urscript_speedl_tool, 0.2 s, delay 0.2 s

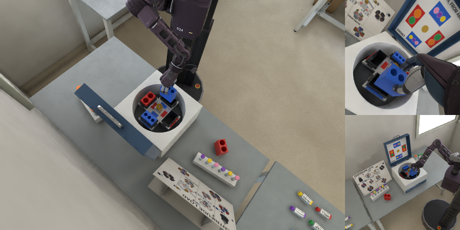R 69 922 523, 1 100 -1, -64 0 -77, 37, tips 12 12 104, 20 62 106, 5 62 105, -8 35 47, -18 35 43. Base. Camera 1932, 9 92 38, 100 -10 0

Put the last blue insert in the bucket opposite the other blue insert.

speedl(in_tool([0.004, -0.002, 0.004, 0.00, 0.00, 0.00]), a=5)
rq_move(186)
set_thumb([0.000, 0.000, 0.000])
set_index([0.000, 0.000, 0.000])
set_middle([0.000, 0.000, 0.000])
set_ring([0.000, 0.000, 0.000])
set_little([0.000, 0.000, 0.000])
set_base([0.000, 0.000, 0.00])
